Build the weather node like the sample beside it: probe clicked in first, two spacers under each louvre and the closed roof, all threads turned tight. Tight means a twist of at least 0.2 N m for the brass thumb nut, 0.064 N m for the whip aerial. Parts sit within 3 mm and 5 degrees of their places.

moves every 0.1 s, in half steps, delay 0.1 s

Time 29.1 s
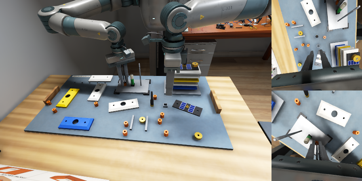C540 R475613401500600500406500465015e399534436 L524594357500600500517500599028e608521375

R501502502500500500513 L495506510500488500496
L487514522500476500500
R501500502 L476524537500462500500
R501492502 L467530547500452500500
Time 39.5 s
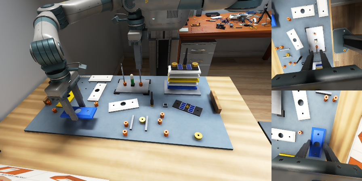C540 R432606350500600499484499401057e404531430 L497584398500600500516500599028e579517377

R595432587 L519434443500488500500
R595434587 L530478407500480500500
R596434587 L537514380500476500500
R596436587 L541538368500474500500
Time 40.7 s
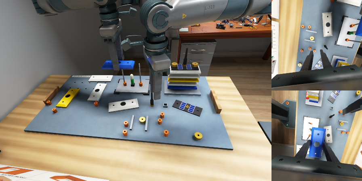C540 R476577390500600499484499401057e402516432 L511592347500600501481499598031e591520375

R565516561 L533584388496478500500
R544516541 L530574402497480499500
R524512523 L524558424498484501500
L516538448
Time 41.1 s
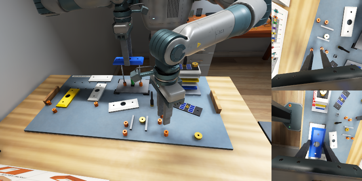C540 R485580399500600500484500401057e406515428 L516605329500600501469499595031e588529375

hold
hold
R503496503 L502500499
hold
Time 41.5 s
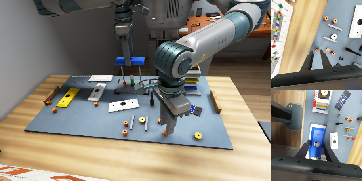C540 R486580399500600500484500401057e406516427 L517609324500600500466500594031e585532376

hold
R503508501 L503512501
R503518501 L503524501
R503526501 L503536501
R503528501 L503538501
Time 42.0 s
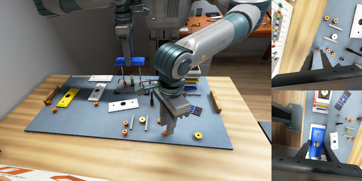C540 R486581399500600500484500401057e406516427 L517610324500600500466500594031e585533376

R503528501 L503532503
R503526501 L501522504
R503526503
R503528503 L501504504
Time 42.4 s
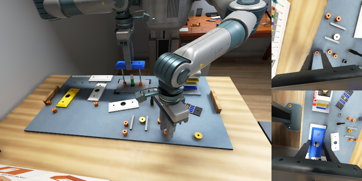C540 R486586399500600500484500401057e406519427 L517616324500600500466500594031e584536377

R503528503
R503524501
R503514501
hold
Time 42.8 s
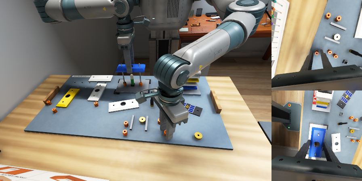C540 R486590399500600500484500401057e406522427 L517616324500600500466500594031e584537377

hold
hold
R501516502 L503498501500498500478
R501538502
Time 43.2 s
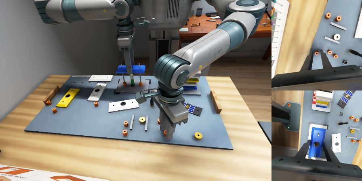C540 R486591399500600500484500401057e406523427 L517617324500600500466500594031e584537377

R501570502
R503592501
R503596501e504558500
R503586501e504548500 L503496503498500501504
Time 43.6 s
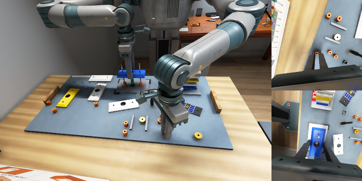C540 R486600399500600500484500401057e406529427 L517617324500600500466500594015e584537377

R503562501 L503490503
R503542503 L503484503
R503524501 L501474504500500500500e491484499
R503514503 L501468504
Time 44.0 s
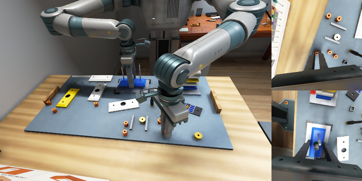C540 R486612399500600500484500401057e407535427 L517616324500600499466501594015e585536377

R501508502 L501458504
R501502502500500500513 L501452508500502500500
L496448523500504500500
L491448542500508500500
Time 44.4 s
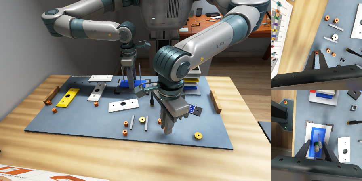C540 R486614399500600500484500401058e407536427 L517610324500600499466501594015e585533376

R503498501 L487446559500512500500
R503492501 L484446569502514499500
R503470501e502498499 L482446576502514499500e516468496
R503440501e499466496 L481448578502514499500
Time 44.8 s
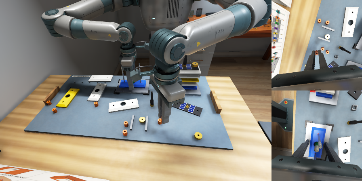C540 R486614399500600500484500401070e407536427 L515602332500600499471501596015e589528375

R501402502 L481448578502514499500
R501374502 L481450578503516501500
R496358501500502500500 L481448578503516501500
R489354500 L482452580501516502500
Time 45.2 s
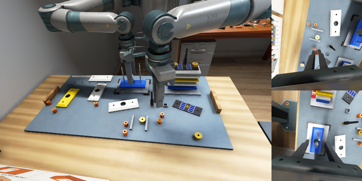C540 R486605399500600500484500401070e406529427 L512595342501600499477501597015e591523375

R475356497500504500500 L482454580500516500500
R457366493501506502461 L480458581500516500500e490472502
R424404487501510502500e458448553 L479462583502516499500
R394448482500514500500 L477466584502516499500
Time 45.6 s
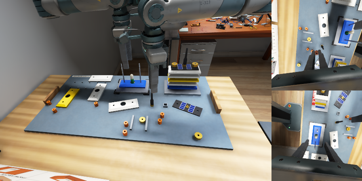C540 R483580398500600499482499402067e404516430 L508587356500600499487501599015e592519375

R371492478500518500500 L478466586502516499500
R361522475500518500500 L478468586500516500500
R361540475501518502500 L478470586500516500500
R363548474501518502500 L480470585500516500500
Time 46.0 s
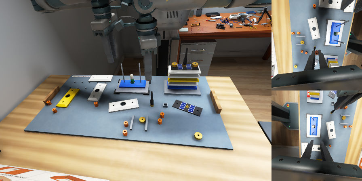C540 R467574396501600500475500403031e394515442 L505583367500600499495501600015e589515375

R365550474501518502500 L480472585502516499500
R365552474499520503500e465526565 L482472585502516499500
R365552474498518501500e471522559 L481478583502516499500
R365552474498518501500e476520553 L481486578500516500500
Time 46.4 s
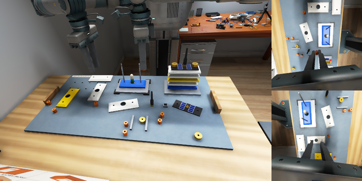C540 R443583391501600501464501407031e387520454 L501578382500600499505501600015e585512376

R363552474498518501500e481520544 L484494569501514502500
R365552474499518503500 L486500557501512502500
R365552474499518503500 L490506547
R365552474499518503500 L493508537502506499500
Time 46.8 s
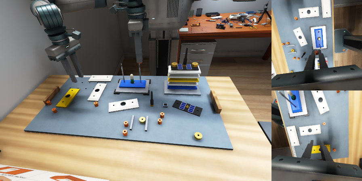C540 R421591386501600500455501411031e383523463 L497576393500600499513501599015e581511377

R365552474499518503500 L497508525
R365552474499518503500
R372550475499518503500
R381548476499518503500e508518482
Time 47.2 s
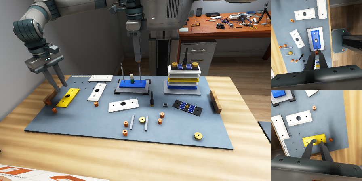C540 R399600382501600501447501415031e382527465 L496578398500600500515500599015e579512377

R404540480498514501500e508510477
R430532485498510501500e509512479
R458518491e507508484
hold
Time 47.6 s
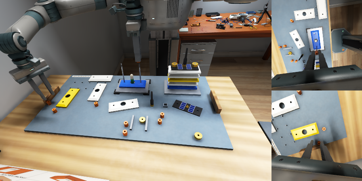C540 R382608379501600501440501420031e383529463 L496578398500600500515500599015e579512377

R496500500
R503498501499500503500
hold
hold
